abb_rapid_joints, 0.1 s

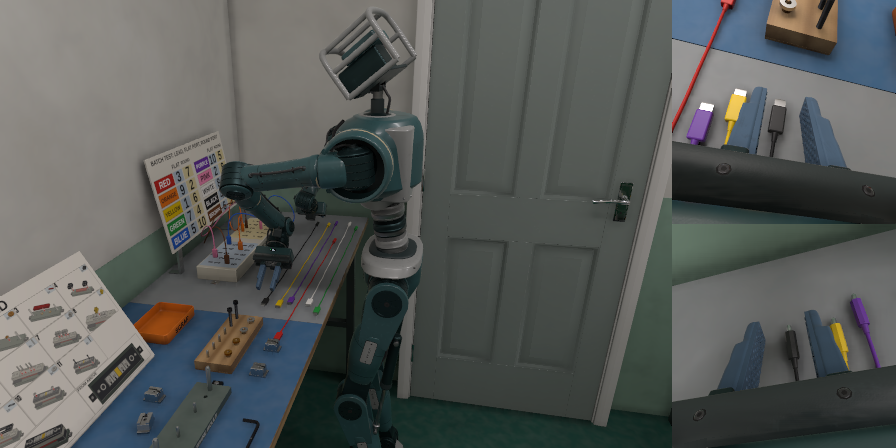R joints 74 54 -125 112 41 -107 -15, 322 -432 52, 1 -84 -54, -100 -1 -1, 36. L joints 84 3 -134 99 87 -103 13, 314 190 52, -1 84 -55, 100 2 1, 31. Torso joints 496. Base. Camera -149 1355 711, 20 -91 -36, -98 -21 0
T_ROB_R: MoveAbsJ [74.4,54.3,-124.9,112.3,41.4,-107.2,-14.6], vmax, fine, tool0;
T_ROB_R: g_MoveTo 36.3;
T_ROB_L: MoveAbsJ [83.6,3.0,-134.4,99.3,86.6,-102.9,13.0], vmax, fine, tool0;
T_ROB_L: g_MoveTo 30.6;
Set_torso [495.5];
Set_base [0.0,0.0,0.0];

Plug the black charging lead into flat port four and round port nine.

T_ROB_R: MoveAbsJ [72.7,53.0,-124.8,110.4,41.1,-106.1,-14.0], vmax, fine, tool0;
T_ROB_R: g_MoveTo 17.0;
T_ROB_L: MoveAbsJ [82.0,2.4,-135.2,97.7,85.3,-102.2,12.6], vmax, fine, tool0;
T_ROB_L: g_MoveTo 20.7;
Set_base [0.0,0.2,0.0];
